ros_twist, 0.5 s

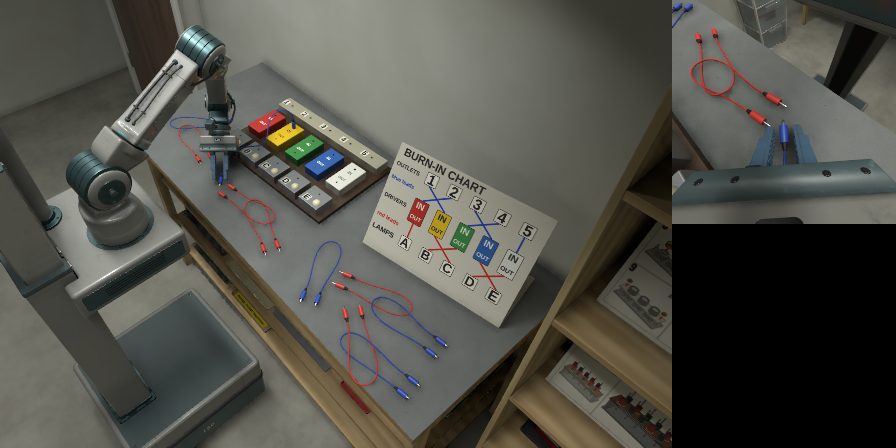R 399 84 21, -48 -53 -70, -74 67 0, 24. Base. Camera -138 -1042 1164, 44 49 -75, 74 -67 -1

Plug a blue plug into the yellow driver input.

twist: {linear: {x: 0.000, y: -0.001, z: -0.007}, angular: {x: 0.00, y: 0.00, z: 0.00}}
gripper: {position: 0.024}
cmd_vel: {linear: {x: 0.000, y: 0.000}, angular: {z: 0.000}}
